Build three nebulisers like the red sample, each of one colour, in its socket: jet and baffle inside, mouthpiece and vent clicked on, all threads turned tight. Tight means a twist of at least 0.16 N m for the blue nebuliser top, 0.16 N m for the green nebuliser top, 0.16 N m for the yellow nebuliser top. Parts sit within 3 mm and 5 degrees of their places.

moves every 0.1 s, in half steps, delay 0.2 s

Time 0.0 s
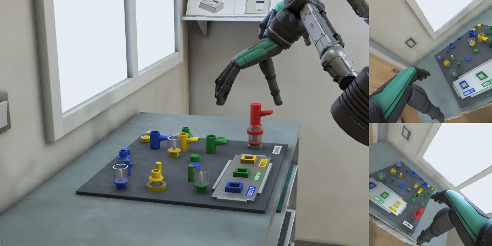C516 R567556634500600500402500521096t515488623i521606624m504606625r487607622l472604602e648563657 L534573546499600500598501478096t515512623i521394624m504394625r487393622l472396602e570556461

hold
B502497505
B508489519
B516478539
B523469556
B527463565
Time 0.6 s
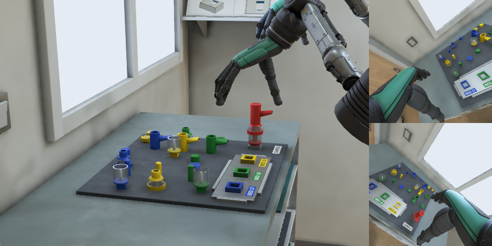C516 R561555632499600501401499516096t515488623i521606624m504606625r487607622l472604602e640563661 L532572542499600501599501483096t515512623i521394624m504394625r487393622l472396602e572556461

L495502506 B529462567
B527465563
B521472552
B513481535
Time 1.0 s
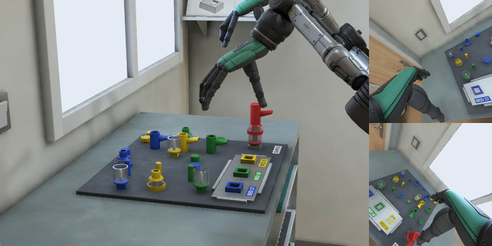C516 R535556631500600500400500498096t515488623i521606624m504606625r487607622l472604602e609564672 L523573538500600500600500501096t515512623i521394624m504394625r487393622l472396602e578556463

B506492516
hold
hold
hold
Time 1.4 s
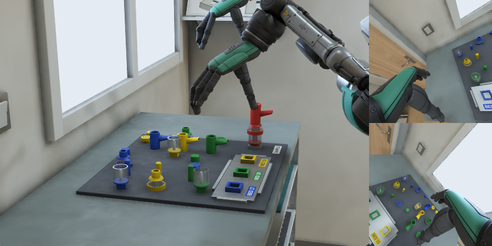C516 R526556628500600500400500492096t515488623i521606624m504606625r487607622l472604602e598563673 L520573534500600500600500508096t515512623i521394624m504394625r487393622l472396602e580556463

hold
hold
hold
hold
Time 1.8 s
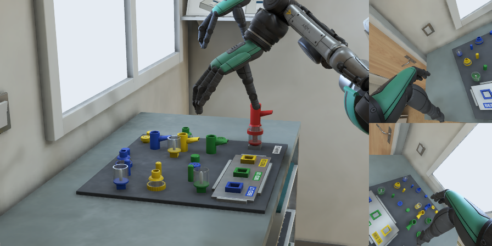C516 R527556628500600500400500492096t515488623i521606624m504606625r487607622l472604602e598564673 L521573534500600500600500508096t515512623i521394624m504394625r487393622l472396602e580556463

hold
R502492498 L502492500e492508503
R504478500e484496496 L504476500e483514508
R506458501500500502500e475490493 L504458500500500502500e478512516
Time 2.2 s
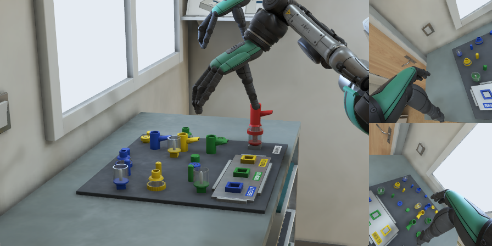C516 R527556628500600500400500492096t515488623i521606624m504606625r487607622l472604602e598563673 L521573533499600500600501508096t515512623i521394624m504394625r487393622l472396602e579557463

R504446500e471482489 L504446500e480504522
R504448500e481472490 L504450500e486496521
R502458500e487470493 L502458500e492490517
R498458500e491466493 L498460500e494486517
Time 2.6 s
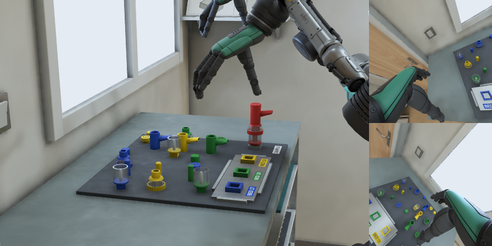C516 R528546628499600500400499492096t515488623i521606624m504606625r487607622l472604602e593560671 L522563534498600500600502508096t515512623i521394624m504394625r487393622l472396602e576557467

R496458500e489464491 L496458500e494488521
R496466500500500498500e493468493 L496468500500500498500e492494521
R494484499e492484495 L496484500e490510521
R496498498500500498500e492498497 L496500502e490516515
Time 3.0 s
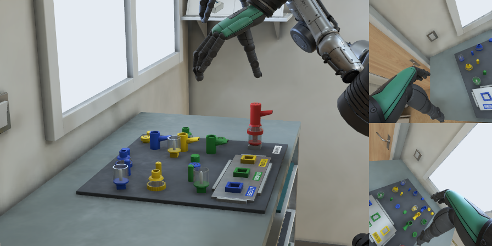C516 R527538628499600500400499492096t515488623i521606624m504606625r487607622l472604602e591553670 L521554533499600501600501508096t515512623i521394624m504394625r487393622l472396602e574555471

R496504500 Le493514511
hold
hold
hold
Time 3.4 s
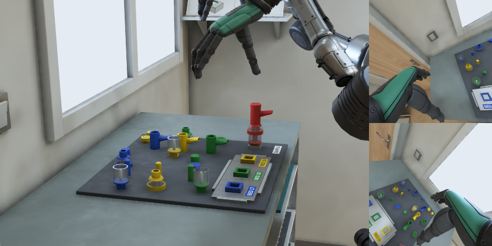C516 R526538628500600500400500492096t515488623i521606624m504606625r487607622l472604602e591553670 L520555534499600501600500508096t515512623i521394624m504394625r487393622l472396602e573558473

hold
Rr500498500
Ri501500500m501500500r500475500l501490505
Ri502500500m502500500r501445484l504460505
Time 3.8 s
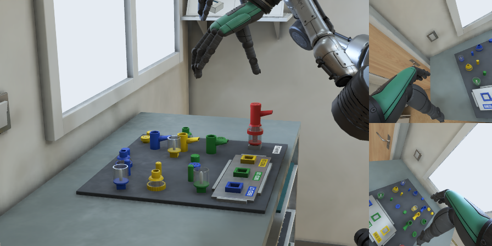C516 R527538628500600500400500492096t515488623i521606624m504606625r487606622l472604602e591553670 L521555534499600500600501508096t515512623i521394624m504394625r487393622l472396602e573558473

Ri502500500r502441458l507438483
Rr502463446l506449456
Rr501488463l503477457
Rl500498474
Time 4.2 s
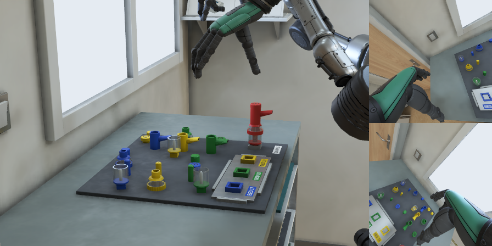C516 R527538628500600500400500492096t515488623i523606624m506606625r489541582l478541586e591553670 L521555534499600500600501508096t515512623i521394624m504394625r487393622l472396602e573558473

Rr500501497l500500494
R498504500t500503501i500494501m500497500r501500498l500500496 L503498494
R490518501500502500500t500509501i500488501m500491500 L512498479e513494473
R475540503500506500500t500511501i501486501m500488500 L523498458e525484452
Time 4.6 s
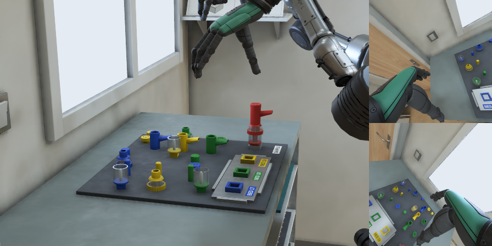C516 R527538628500600500400500492096t515488623i523604625m506606625r490540567l478538562e591553670 L521554533499600500600501508096t515512623i521394624m504394625r487393622l472396602e573558473

R459568506500510500500t500511500i501488500m500488500 L536498429e546478422
R449588509500512500500t500512500i500489500m500488500 L544498406500498500500e569472403
R443602510502512500500t500513500i500489500m500488500 L552498393e585472398
R441606510502512502500t500507500i500496500m501489500 L556496391500498498500e597480402
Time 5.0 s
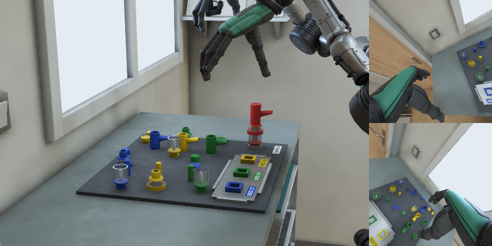C516 R519550629500600500400500497071t515503624i524587626m506591625r491540566l478539560e592558671 L527555521499600500600501508096t515512623i521394624m504394625r487393622l472396602e582554458

R442610512500512502500t500505500i500496500m501495500 L556498391e593498415
R442610512500512500500t500504500m500496500 L554500393500498498500
R444610512500512500500t500501500i500499500m500499500 L551498395
R449614509500510500500t501515498i499492499m500492498r500501499l501501499 L549500403498498498500
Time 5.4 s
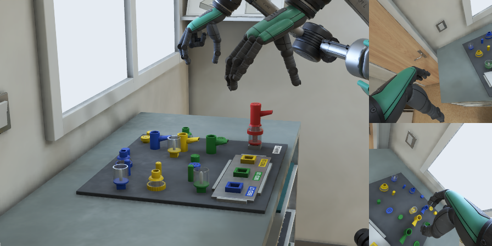C516 R508571631500600500400500505054t515512624i524580626m507581625r491540566l478539560e593564673 L538554499499600500600501509096t515512623i521394624m504394625r487393622l472396602e601553441

R455614509500510502500t500502500i500499500m500499500r499500500l501501500 L538498424
R459614508502508502500t500511499i500495499m500495499r500500499l500500499 L526498448500498498500
R463614508502508502500t499494501i501504500m500503501r500500501l500500501 L513498475
R467608507500508502500i500503500
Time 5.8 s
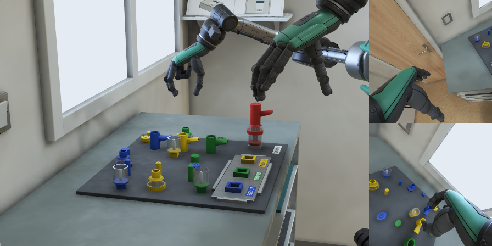C516 R497597633500600500401500512040t515521624i524575625m506576625r490540565l479539559e592570673 L546554483500600500599500511096t515512623i521394624m504394625r487393622l472396602e613557433

R475584505
R484558502500504500500
R492526501m500501500
hold
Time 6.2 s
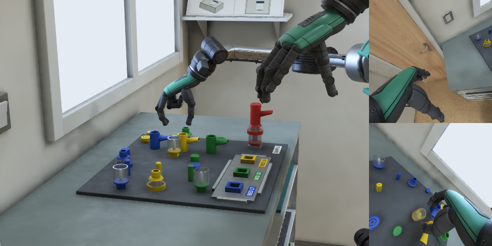C516 R493612634500600500401500516049t515514625i523579625m507579625r490540566l479539560e591575672 L546554483500600500599500511096t515512623i521394624m504394625r487393622l472396602e614557433

hold
hold
hold
hold
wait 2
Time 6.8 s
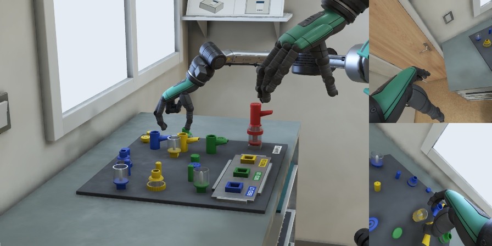C516 R492613634500600500401500516050t515514625i523579625m507579625r490540566l479539560e591575672 L546554482500600500599500511096t515512623i521394624m504394625r487393622l472396602e614557433

hold
R498512498
R495526493
R495534493
R496532498t500503500i500497500m500497500
R500530500t500506500i500495500m500495500
R500526498m500495500
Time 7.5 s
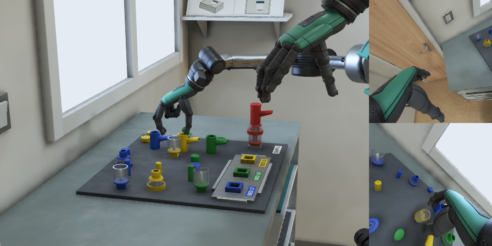C516 R491619633500600500401500516049t515514625i523578625m507579625r490540566l479539560e590577671 L546554482500600500599500511096t515512623i521394624m504394625r487393622l472396602e614557433

R502516500t500505500i500495500m500495500
R500506500t500505500i500496500m500495500
Ri500496500m500495500
Rt500505500i500496500m500495500
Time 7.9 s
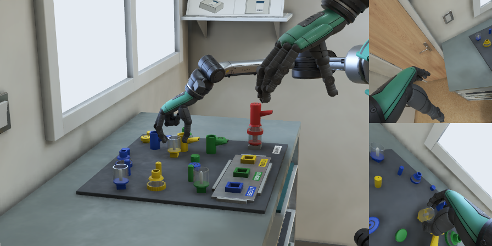C516 R492623633500600500401500516036t515521625i523572625m507572625r490540566l479539560e590578671 L546554482500600500599500511096t515512623i521394624m504394625r487393622l472396602e614557433

Rt500501500i501500500m500499500
Rt501507499i500498500m500498499r500500499l500500499
Rt501513497i499496499m500495498r500500497l500500497
R500488500t501516496i499493498m499493497l501500497
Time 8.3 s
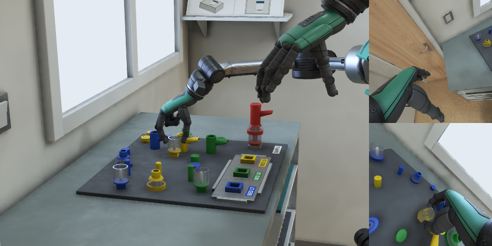C516 R491622633500600500401500516034t515522625i524571625m507571626r490540566l479539560e590578671 L546554482500600500599500511096t515512623i521394624m504394625r487393622l472396602e614557433

R500470500r500500497
R523446490i499491498m500491497r500500497l501501497
R563430477500504500500t501515497m500492498
R596426464500506502500r500500497l500500498
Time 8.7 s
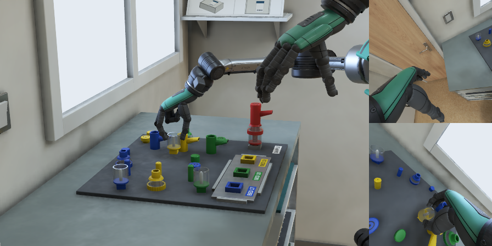C516 R493617632500600500401500516031t515524624i524571625m506570625r490540562l479540556e591576671 L546554482500600500599500511096t515512623i521394624m504394625r487393622l472396602e614557433

R613436460500508500500r500500497l500500498
R617458458500508500500
R619480458500510498500i499493499r500501498l500501498
R619500456498510498500
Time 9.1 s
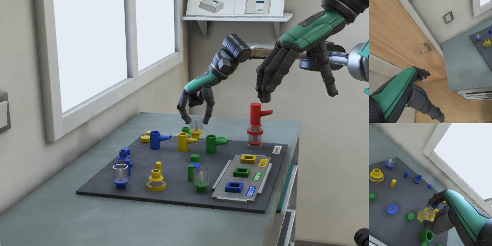C516 R516605624498600500402498522031t515523625i524570625m506569625r491540558l479540553e600572677 L546554482500600500599500511096t515512623i521394624m504394625r487393622l472396602e614557433

R617510456498508498500
R603514463500506498500t501515496i499492498r499501499l500501499
R579514472500506498500
R550510483
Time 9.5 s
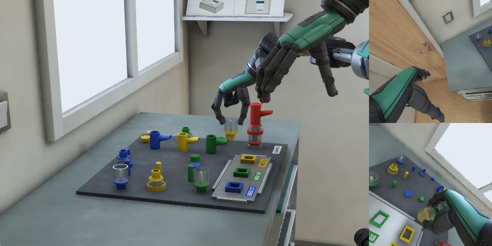C516 R536606617498600500404498527031t515524625i524570625m506569625r490541557l479541552e609570681 L546554482500600500599500511096t515512623i521394624m504394625r487393622l472396602e614557433

R523506492r500501499l500500499
hold
hold
R500500500500500498500
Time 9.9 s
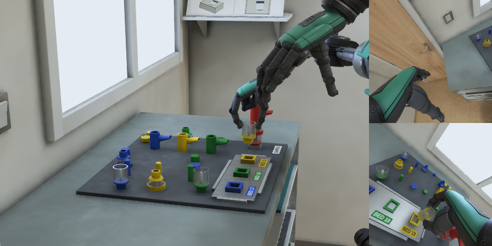C516 R542608615499600500404499528031t515524624i524570625m506569625r490542556l478542551e610570681 L546554482500600500599500511096t515512623i521394624m504394625r487393622l472396602e614557433

hold
R500498498
hold
R500502500
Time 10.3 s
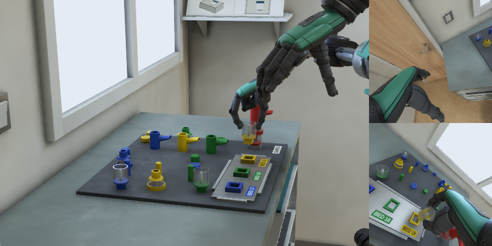C516 R542608615500600500404500528031t515524624i524570625m506569625r490542556l478542551e610570681 L546554482500600500599500511096t515512623i521394624m504394625r487393622l472396602e614557433

R500518500
R502536500
R502546500502500500500
R502546500
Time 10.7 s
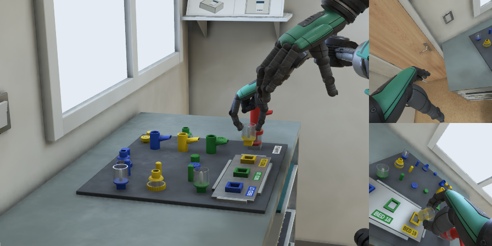C516 R542612615500600500404500528031t515524624i524570625m506569625r490542556l478542551e610571681 L546554482500600500599500511096t515512623i521394624m504394625r487393622l472396602e614557433

R500536500
R500526500
R500522500
R500518500
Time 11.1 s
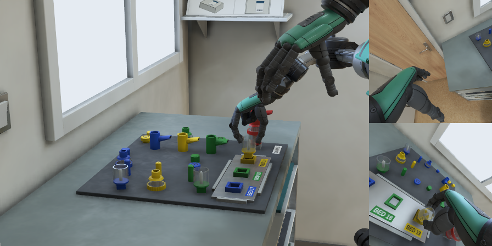C516 R542619614500600501404500528031t515524624i524570625m506569625r490542556l478542551e610572681 L546554482500600500599500511096t515512623i521394624m504394625r487393622l472396602e614557433

R502512500
hold
hold
R500502500
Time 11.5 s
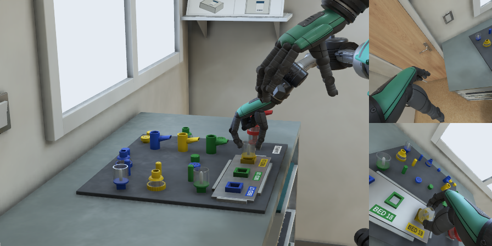C516 R542621615500600501404499528031t515524624i524570625m506569625r490542556l478542551e611572681 L546554482500600500599500511096t515512623i521394624m504394625r487393622l472396602e614557433

hold
R500500500t500508499i499496499m500496499
Rt501500500i500500501m500499500
Rt500499500i500501500m500501500
R500500500t500499500i500502500m500502500
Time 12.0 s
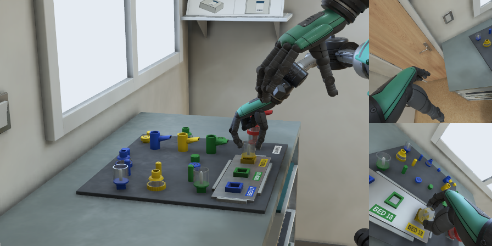C516 R542621615500600501404500528032t514523625i523571625m506570625r490542556l478542551e611572681 L546554482500600500599500511096t515512623i521394624m504394625r487393622l472396602e614557433

Rt500498500i500502500m500502500
Rt500498500i500503500m500503500
Rt500495500i500505500m500505500r500500503l500499503
Ri500503500r500499504
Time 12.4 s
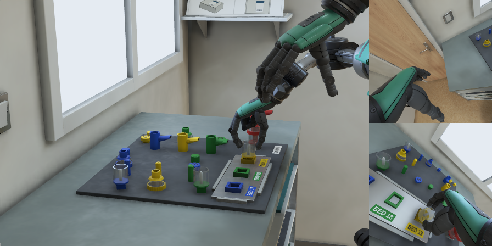C516 R542621615500600501404500528036t515521625i524573626m506572626r490542556l478542551e611572681 L546554482500600500599500511096t515512623i521394624m504394625r487393622l472396602e614557433

Ri500502500r500497504l501498506
R500494500i500501500m500501500r500499505
R500478500t501497500i500503500m500503500r500499505l500500503
R497460494500496500500r500500504l500500502
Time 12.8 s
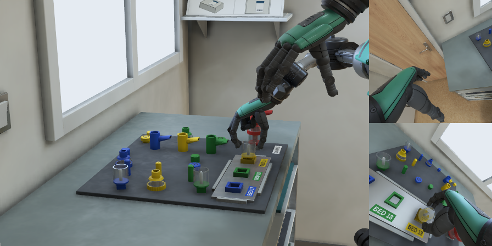C516 R542621615500600501404500528045t514517625i524576626m506577626r490540561l478540556e611572681 L546554482500600500599500511096t515512623i521394624m504394625r487393622l472396602e614557433

R470458459500474500500l500500502
R440468419500450500500r500500502e427510472
R422482397500438500500r500500501e408514460
R421490395500436500500e411512452
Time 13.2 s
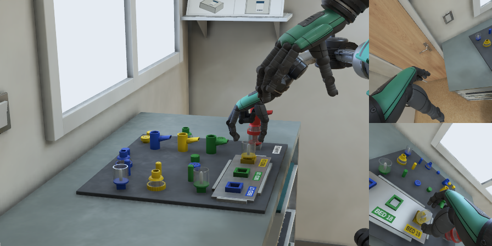C516 R539614610500600501402500518050t515514625i524579626m506579626r490540565l478539559e603573679 L546554483500600500599500511096t515512623i521394624m504394625r487393622l472396602e614557433

R423498395498436500500
R425500395498436500500
R428512398498438500500
R430516404498440502500
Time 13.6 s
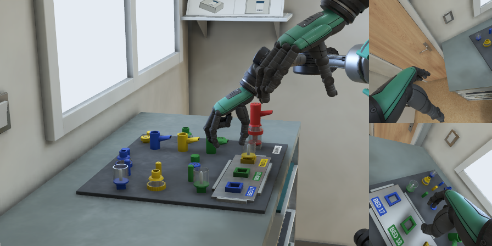C516 R522613586501600501405501469050t515514625i524579626m506580626r490540566l478539559e586576668 L546554482500600500599500511096t515512623i521394624m504394625r487393622l472396602e614557433

R442518423498452502500
R460516445498466502500
R481510472
R495504491500494502500
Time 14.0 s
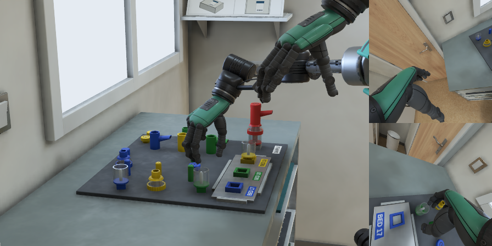C516 R510615570500600500420500439050t515514625i524579626m506580626r490540566l478539559e575579656 L546555482500600500599500511096t515512623i521394624m504394625r487393622l472396602e614558433

hold
hold
hold
hold
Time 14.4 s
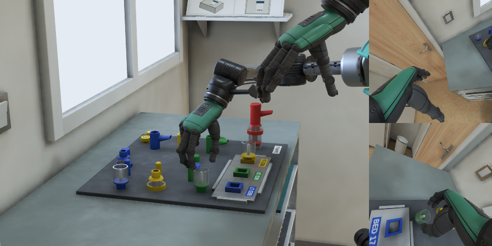C516 R509616569500600500422500437050t515514625i524579626m506580626r490540566l478539559e574579655 L546554483500600500599500511096t515512623i521394624m504394625r487393622l472396602e614558433

R500512502
R500524504t500503500i500497500m500497500
R500534504t500505500i500495500m500495500
R500530502t500505500i500495500m500495500
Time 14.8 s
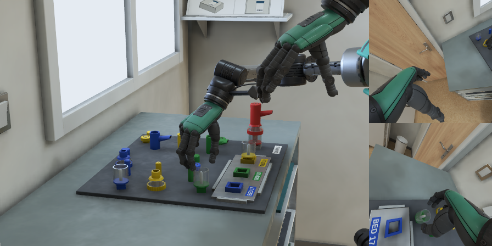C516 R509618570500600500422500437049t515514625i524579626m506579626r490540566l478539559e574580656 L546554482500600500599500511096t515512623i521394624m504394625r487393622l472396602e614558433

R500520500t500505500i500494500m500495500
Rt500504500i500494500m500495500
Rt500504500i500494500m500495500
Rt500504500i500494500m500494500
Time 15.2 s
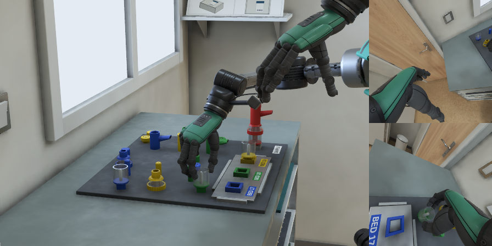C516 R509623570500600500422500437036t515520625i524571626m506572626r490540566l478539559e575582656 L546554482500600500599500511096t515512623i521394624m504394625r487393622l472396602e614558433

Rt499500500i500499500m500494500
Rt500503499i500498499m500499499
Rt500510498i499496499m500498498r500500499l501500499
R502490500t501514497i499494498m500497498r500500497l501500497
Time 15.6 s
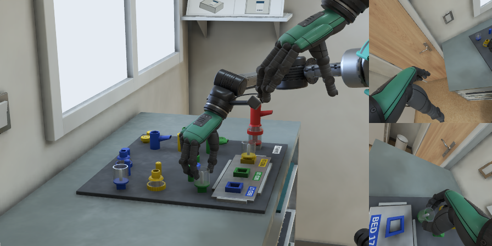C516 R509622570500600500422500437033t515520625i524569626m506568626r490540566l478539559e575582656 L546554482500600500599500511096t515512623i521394624m504394625r487393622l472396602e614558433

R502470500t501512498i499494499m500496499
R513446509498504500500m500495499r500500497
R533424528500510498500r500500497l501500498
R557422546500514500500i499493498l501501498
